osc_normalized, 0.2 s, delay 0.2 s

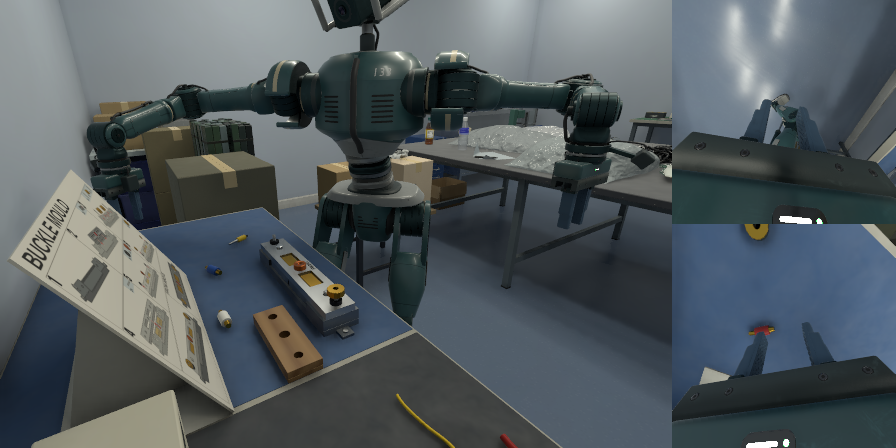R 380 -534 891, 0 1 -100, -100 -5 0, 48. L 218 471 930, 0 0 -100, 76 -64 0, 35. Base. Camera 992 256 1188, -88 -32 -36, -34 94 -3

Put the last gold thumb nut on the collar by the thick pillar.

[0.042, -0.293, -0.036, -0.009, -0.014, 0.086, 0.13, 0.000, 0.000, 0.000, 0.000, 0.000, 0.000, 0.36, 0.000, 0.000, 0.000]
